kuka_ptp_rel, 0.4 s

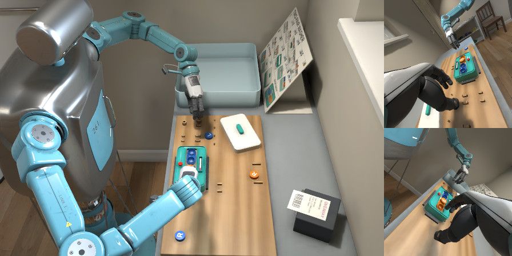R joints 60 58 -65 109 105 -55 -50, 419 -156 122, 0 19 -98, 7 98 19, 62, tips 15 10 124, 23 86 126, 7 88 125. L joints 53 69 -60 115 103 -43 -36, 421 197 129, 0 -25 -97, -42 88 -23, 36, tips 15 -22 124, 24 -72 125, 6 -72 125. Torso joints 308. Base. Camera 513 -891 1067, -7 73 -68, 100 5 -5

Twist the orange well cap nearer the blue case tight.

R: PTP_REL {A1 5.88, A2 -15.20, A3 -3.74, A4 -9.43, A5 -0.65, A6 -13.92, A7 -12.92}
R: GRIP(42.2)
R: SET_thumb({thumb_x -0.1, thumb_y 3.4, thumb_z 0.1})
R: SET_index({index_x 0.0, index_y -7.1, index_z -0.5})
R: SET_middle({middle_x 0.0, middle_y -8.1, middle_z -0.4})
